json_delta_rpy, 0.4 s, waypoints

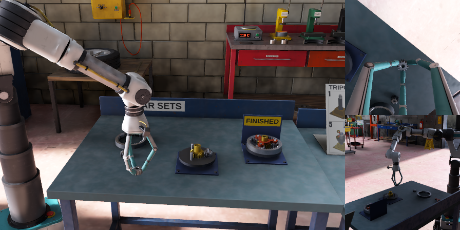R 346 -591 57, 0 0 -100, -89 46 0, 26, tips 0 -18 199, 17 11 199, -17 11 199. Base. Camera -16 -1494 660, 45 81 -39, 87 -49 -1

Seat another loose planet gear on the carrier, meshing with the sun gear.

{"arm": {"position": {"x": 166.5, "y": -10.4, "z": 40.4}, "rotation": {"roll": 0.0, "pitch": 0.2, "yaw": -5.3}, "grip": 0.06, "thumb": {"thumb_x": 0.0, "thumb_y": 12.5, "thumb_z": -4.0}, "index": {"index_x": -16.4, "index_y": -10.3, "index_z": -6.3}, "middle": {"middle_x": 16.3, "middle_y": -10.4, "middle_z": -6.3}}, "base": {"forward": 0.0, "left": 0.1, "turn_left": 0.0}}
